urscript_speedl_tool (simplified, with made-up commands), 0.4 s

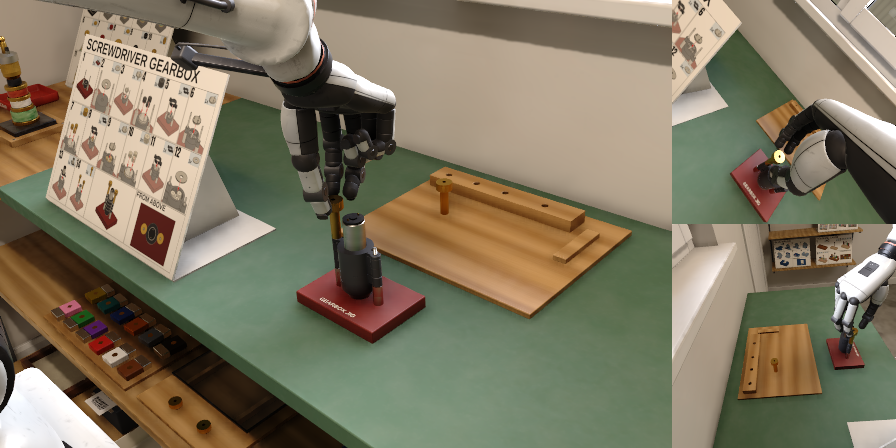R -40 409 816, 0 100 0, 42 0 91, 33, tips 21 39 176, 34 94 178, 9 94 178, -14 57 94, -30 55 85. Base. Camera 566, -4 49 87, 100 8 0

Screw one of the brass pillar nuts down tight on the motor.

speedl(in_tool([-0.003, 0.005, 0.004, -0.02, 0.01, -0.87]), a=5)
rq_move(192)
set_thumb([0.000, 0.000, 0.000])
set_index([0.000, 0.000, 0.000])
set_middle([0.000, 0.000, 0.000])
set_ring([0.000, 0.000, 0.000])
set_little([0.000, 0.000, 0.000])
set_base([0.000, 0.000, 0.000])
